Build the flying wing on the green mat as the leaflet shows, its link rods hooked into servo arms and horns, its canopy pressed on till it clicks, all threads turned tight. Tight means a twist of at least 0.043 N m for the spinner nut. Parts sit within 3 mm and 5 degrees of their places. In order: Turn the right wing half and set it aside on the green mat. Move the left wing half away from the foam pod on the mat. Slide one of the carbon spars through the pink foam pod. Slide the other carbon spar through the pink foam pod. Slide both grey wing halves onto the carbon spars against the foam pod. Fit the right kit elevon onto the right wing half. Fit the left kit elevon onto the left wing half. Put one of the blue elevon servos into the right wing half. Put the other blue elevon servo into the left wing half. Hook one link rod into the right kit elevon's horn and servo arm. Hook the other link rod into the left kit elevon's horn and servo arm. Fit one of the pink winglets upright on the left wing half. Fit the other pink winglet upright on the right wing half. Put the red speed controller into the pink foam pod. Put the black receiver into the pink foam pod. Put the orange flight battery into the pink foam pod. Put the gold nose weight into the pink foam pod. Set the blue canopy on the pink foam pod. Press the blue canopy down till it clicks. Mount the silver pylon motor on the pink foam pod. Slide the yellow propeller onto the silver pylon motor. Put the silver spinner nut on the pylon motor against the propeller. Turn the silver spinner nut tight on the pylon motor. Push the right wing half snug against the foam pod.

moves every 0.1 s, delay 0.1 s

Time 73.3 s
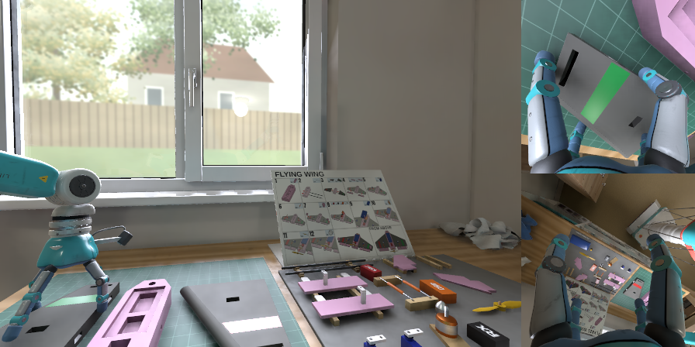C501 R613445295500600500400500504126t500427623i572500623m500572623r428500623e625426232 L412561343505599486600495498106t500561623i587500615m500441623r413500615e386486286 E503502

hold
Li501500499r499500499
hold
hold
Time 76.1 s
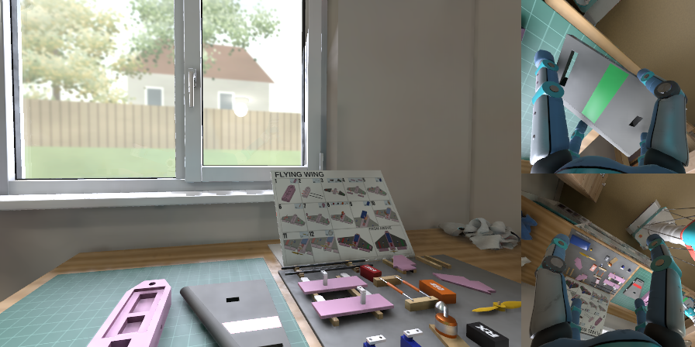C501 R613445295500600500400500504126t500427623i572500623m500572623r428500623e625426232 L408545288488599492505493400101t500559624i588500615m500444623r414500616e360467253 E503502

L499525493500505499500
L500521498
L500512499
Lt500494500m500506501
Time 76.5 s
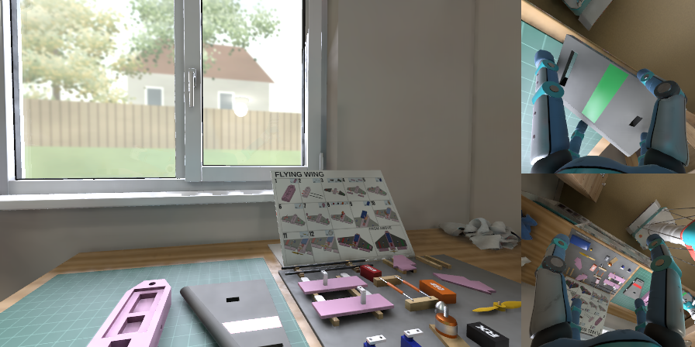C501 R613445295500600500400500504126t500427623i572500623m500572623r428500623e625426232 L408555285489599493498492400101t500559624i588500615m500444623r415500617e359471253 E503502

hold
hold
L500503501500500501500
L499509501t500497500m500508500
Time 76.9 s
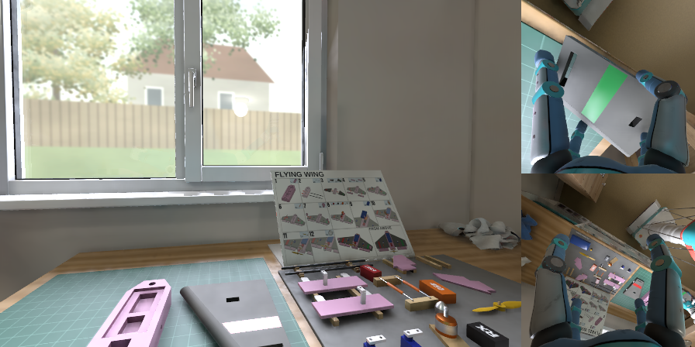C501 R613445295500600500400500504126t500427623i572500623m500572623r428500623e625426232 L408555285489599493498493400100t500557623i588500615m500444623r415500617e359472253 E503502

L499511500
L500509500501501500500m500506500
L500505500t500498500i501500500m500501500
Lt500500501m500498500
